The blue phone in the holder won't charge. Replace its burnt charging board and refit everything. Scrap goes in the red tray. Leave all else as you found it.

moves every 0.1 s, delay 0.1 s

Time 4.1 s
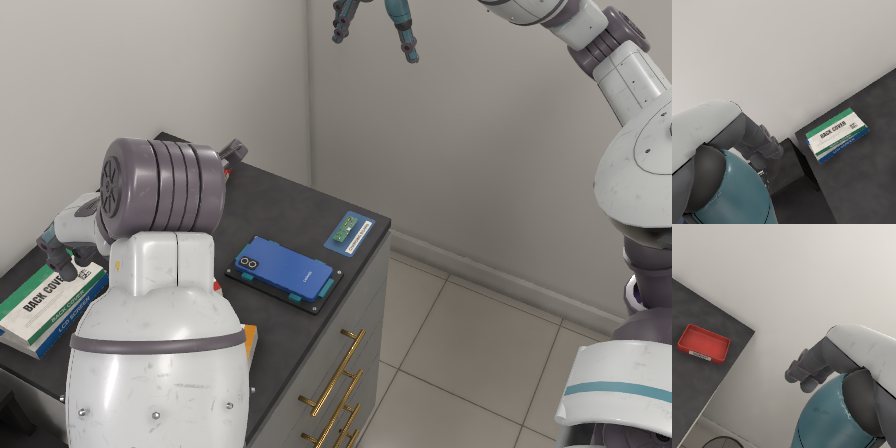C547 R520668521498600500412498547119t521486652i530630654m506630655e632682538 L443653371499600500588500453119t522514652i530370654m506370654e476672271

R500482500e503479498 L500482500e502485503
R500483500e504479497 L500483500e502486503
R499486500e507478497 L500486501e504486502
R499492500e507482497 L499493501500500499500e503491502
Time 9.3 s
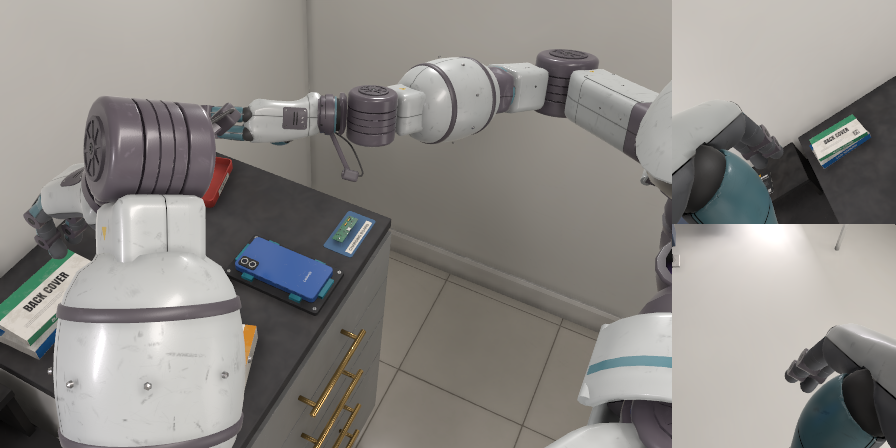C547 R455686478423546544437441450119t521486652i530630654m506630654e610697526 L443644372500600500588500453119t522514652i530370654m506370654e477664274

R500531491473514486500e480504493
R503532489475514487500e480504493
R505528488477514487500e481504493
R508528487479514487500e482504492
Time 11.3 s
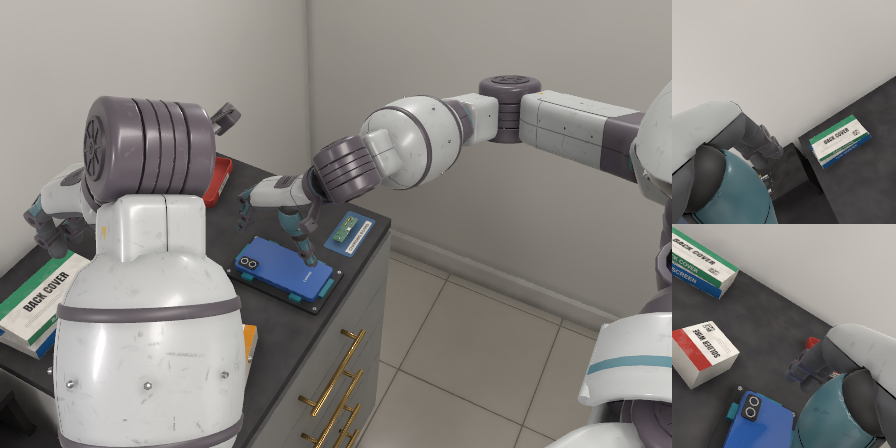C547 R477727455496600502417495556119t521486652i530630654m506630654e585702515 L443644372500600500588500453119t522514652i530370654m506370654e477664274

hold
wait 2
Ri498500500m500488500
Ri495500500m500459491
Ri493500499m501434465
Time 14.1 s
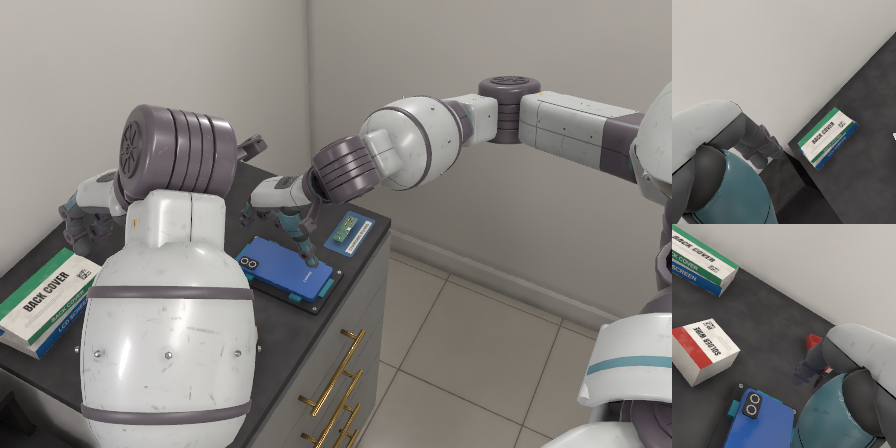C547 R478727454496600502417495556085t521486652i522629653m509554593e584702515 L443661383487598483574498433119t522514652i530370654m506370654e475667278

L512557535484525510500e497513511
L516561536483528512500e497513513
L522567537482532512500e497515513
L528569536482535512500e498516513
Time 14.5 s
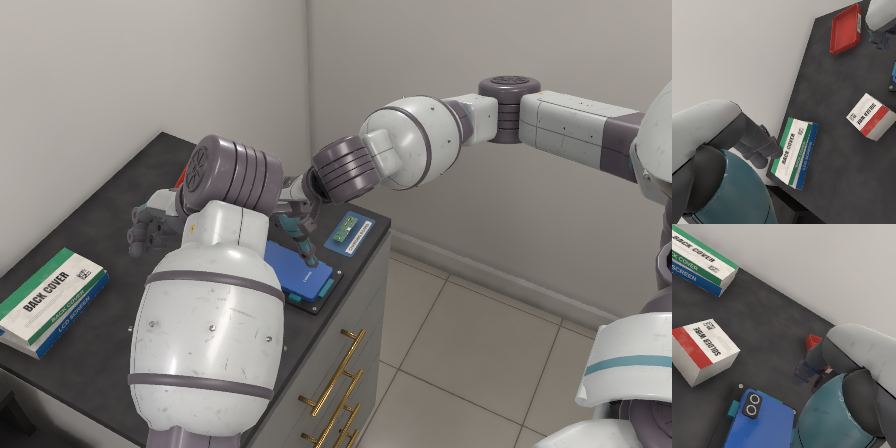C547 R478727454496600502417496556085t521486652i522629653m509554593e584702515 L448683396464588470547489412119t522514652i530370654m506370654e474671283

L535570534482536512500e498517513
L542571531483538512500e499518513
L548569528484540511500e499518512
L554566524485541511500e500517512
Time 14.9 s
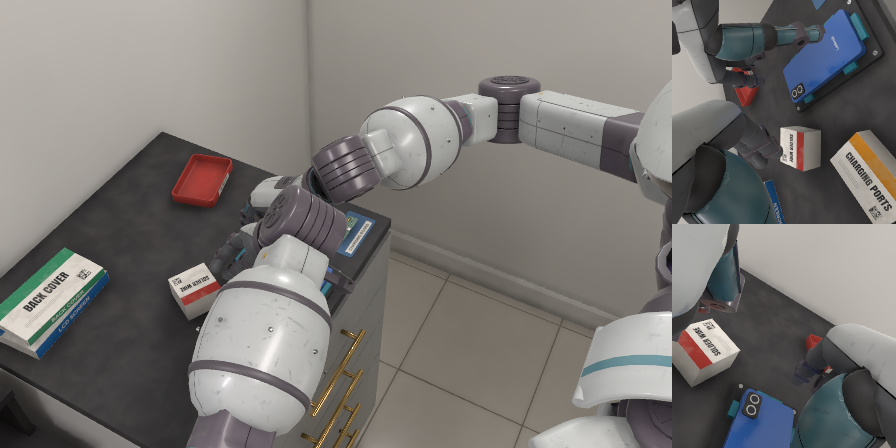C547 R478727455496600502417496556085t521486652i522629653m509554593e584702515 L466717412430569480491464407119t522514652i530370654m506370654e473680291

L559560522489539509500e501516512
L559540529501529503500e499510513
L547515534514515496500e498502509
L526498531521504494500e499495500
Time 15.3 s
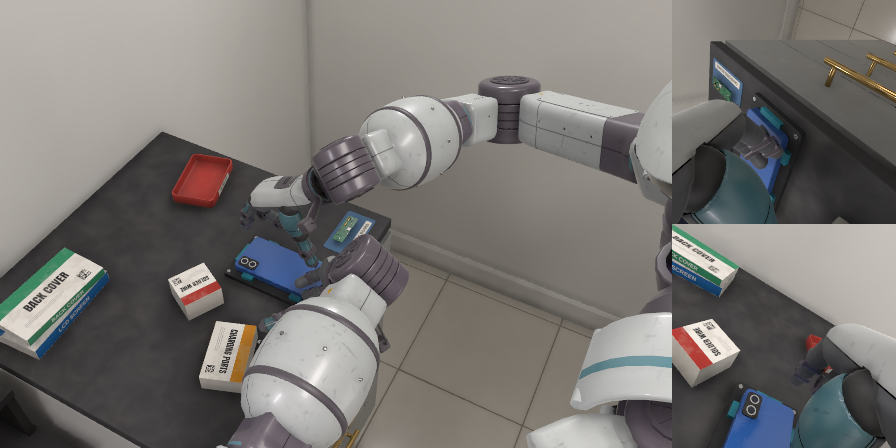C547 R478727454496600502417496556085t521486652i522629653m509554593e584702515 L487734424422562509459459419119t522514652i529371654m506370654e473684296

L511491523521500494500e500492493
L508490517519500495500e500492490
L508491513516501495500e501493491
L508492510513502496500e501494492
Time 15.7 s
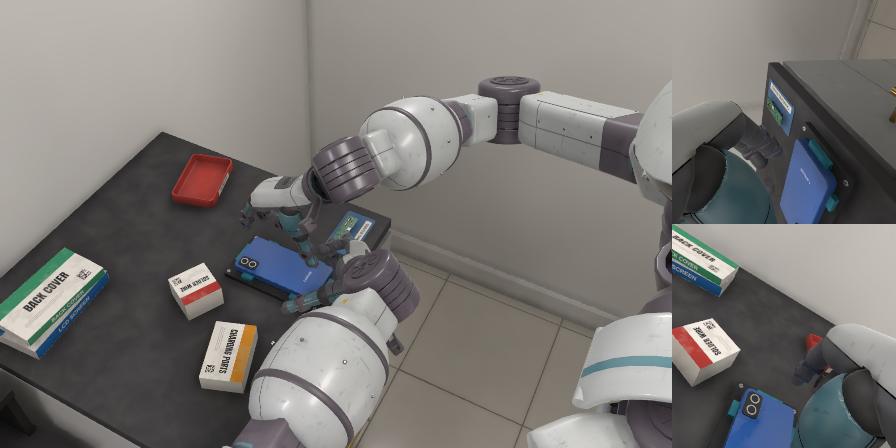C547 R477727454496600502417495556085t521486652i522629653m509554593e584702515 L494730435427562529455489411119t522514652i530370654m506370654e472681295

L507494508509502496500e501496494
L505496505506501497500e500497496
L502497503504501499500e500498497
hold
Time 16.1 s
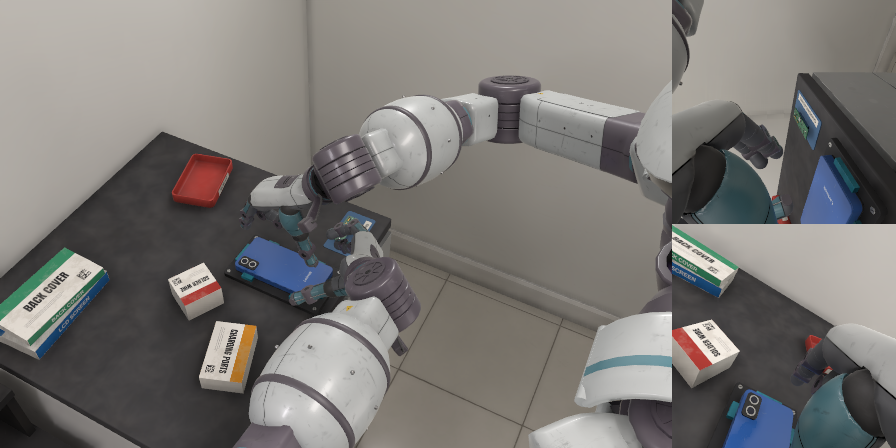C547 R478727454496600502417496556085t521486652i522629653m509554593e584702515 L497728438430562536454499411119t522514652i530370654m506370654e472680294

hold
hold
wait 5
Li499500500m500505500
Li497500500m500529496
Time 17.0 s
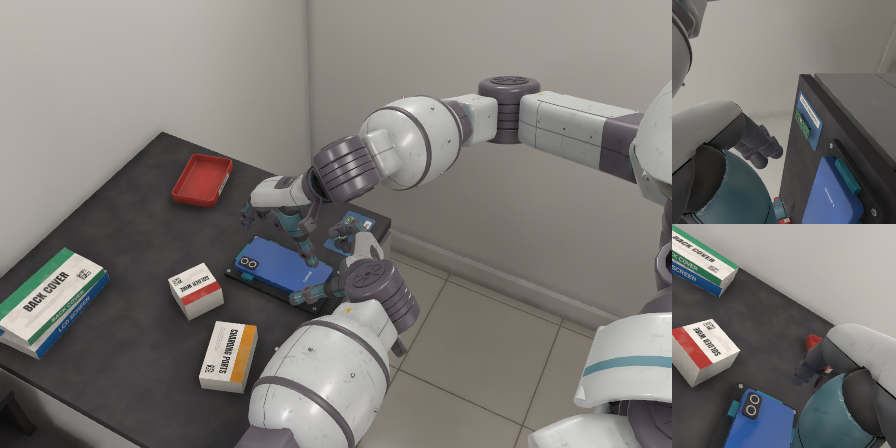C547 R478727454496600502417496556085t521486652i522629653m509554593e584702515 L497728438430561537453500412119t522514652i530370654m506370654e472680293

Li494500499m501561476
Li493500499m502562452
Lm502540449
Lm502516468
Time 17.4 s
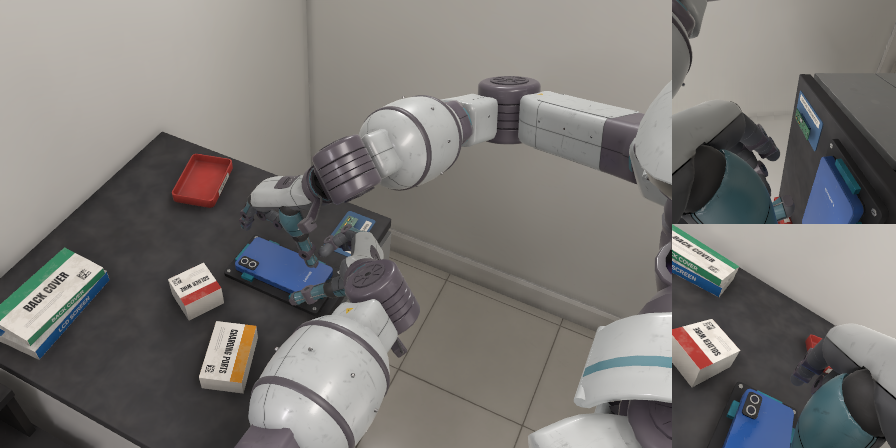C547 R478727454496600502417496556085t521486652i522629653m509554593e584702515 L497728438430561537453500412093t522514652i524371653m507430630e472680293

Lm501504489
Lm500502493
hold
hold
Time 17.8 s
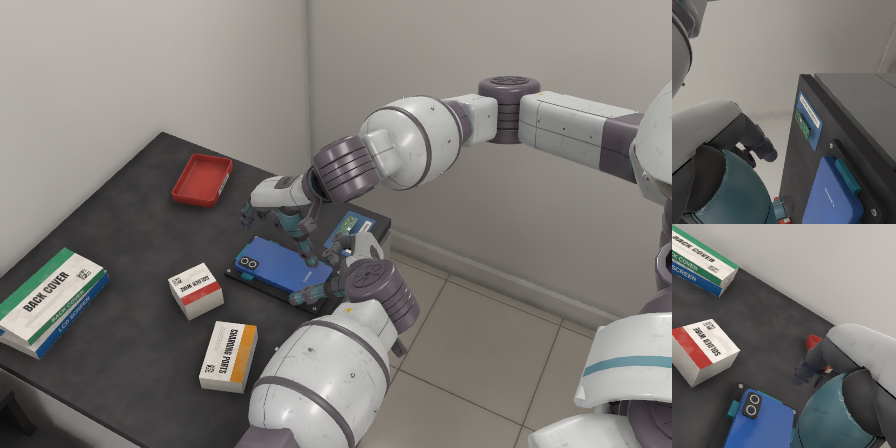C547 R478727454496600502417496556085t521486652i522629653m509554593e584702515 L497728438430561537453500412086t522514652i522371653m508445595e472680293

hold
hold
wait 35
R494505501t500503501i499489502 L495506508t500497501i500510502
R486511502t500506501i499486502 L490512516t500493501i500512502
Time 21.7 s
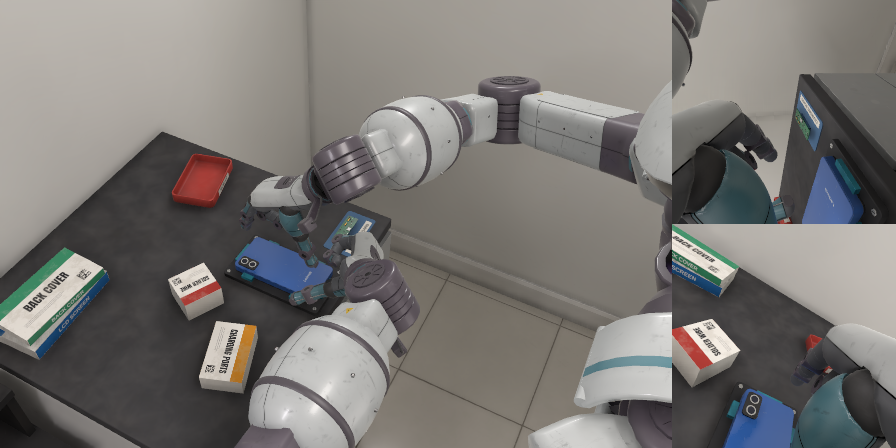C547 R477727454496600502417495556083t521487652i521627653m509554593e584702514 L496729439430561537453500412084t522513652i522373653m508445593e472681295

R477519504t500509501i500485501e490503493 L485517524500500499500t500490501
R472522505501500500500t500511500i500488500e488503491 L481519528t500490500i500506500
R472523505t500511500i500489500e489505490 L479519524t500495500i500505500
R475521503t500511500i500490496 L480516517t500495500
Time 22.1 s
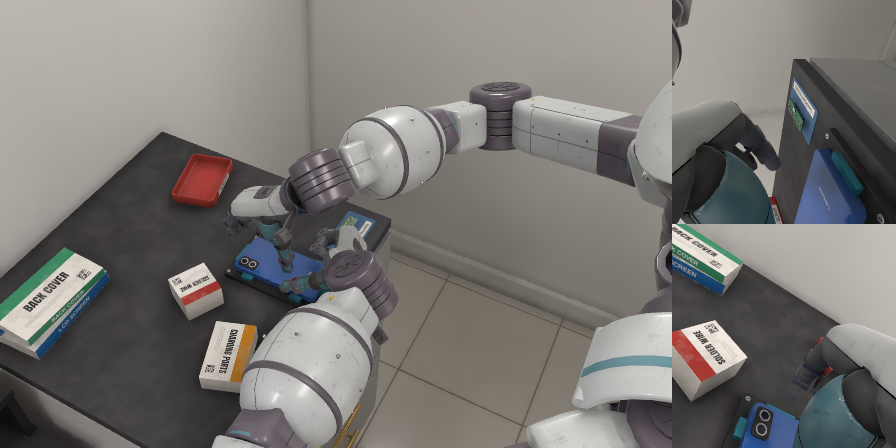C547 R466736457497600503417496556061t521500653i521608654m509554593e579704511 L488737450431562537453500412066t522502653i522385654m508445593e471684303

R485517502t500510500i501490490 L482513511t500496500i500503500
R495513501t500509499i502490485 L485510507t500490501i500508501m500500497
R500510500t501512494i503491485 L491506504t500498500i499500500m501500500
Rt503515489i502497492
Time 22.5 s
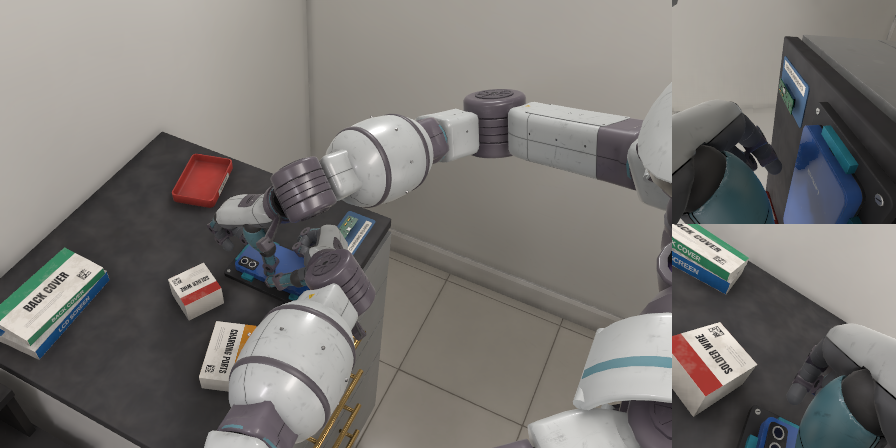C547 R462740457498600502417497556046t520507652i524593639m509554593e578706509 L483741453431562537453500412056t522495654i522391655m508445592e472686305

Rt503513487i501497496 Lm500500501
Rt502508489
R500501500t501506490
Rt501505494
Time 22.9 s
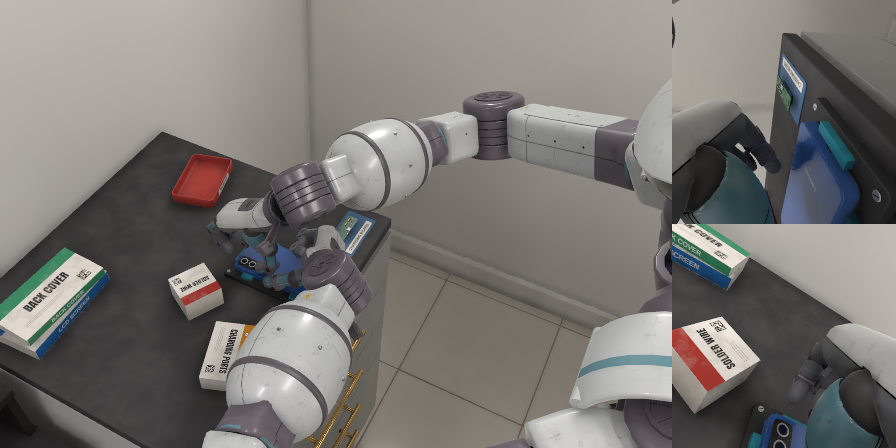C547 R461742457497600503417496556030t524522636i525591635m509554593e578707509 L482742454431562537453500412060t522497653i521387655m508445593e471686305

R501499499t500501502i500499500 L501499499
R501499500t500503503i501496499m500500497 L501499500
Rt500501499i500501500m500500499
Rt500502498i500498500 L500500500
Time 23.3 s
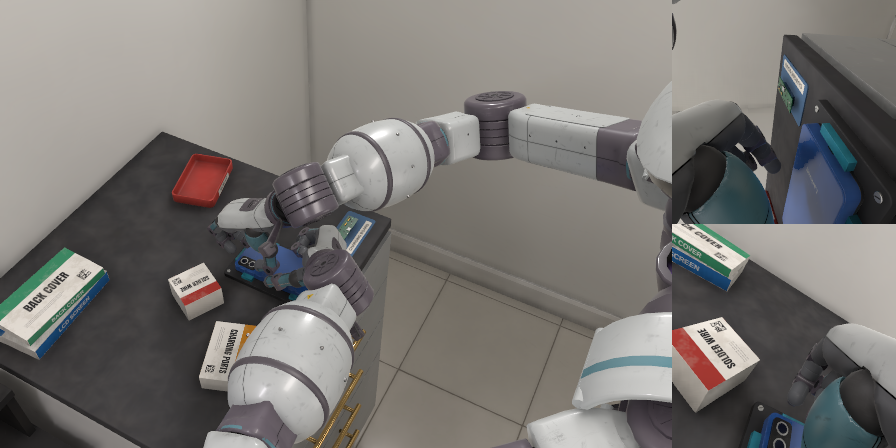C547 R462742457496600503417495556026t524525637i525588635m509554592e578707509 L482741454431562537453500412060t522497653i521387655m508445593e472686304

Rt500500497i499502501m500500502
Rm500500501
R500502499t500500499i500502500 L498501501t499499500i500501500
R499506500 L494504503t500494501i501505501m500500499
R499509500 L492507504t500498500i501501500m500500501
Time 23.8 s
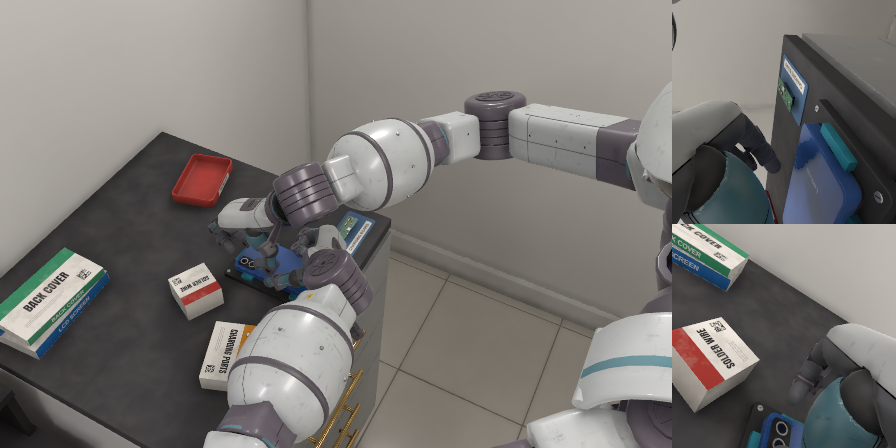C547 R462742457496600503417495556026t524526633i525590635m509554593e579707508 L482741454431562537453500412060t522497653i521388655m508445593e472686305

R499510500 L491507505t500497500i501503500m500501500
R499507499 L493507504t499491500i500508500m500500497e499499505
R500504499 L495507503t499498500i500501500m500500499e499499504
L497509502t499500500i499498500m500500501e500503502
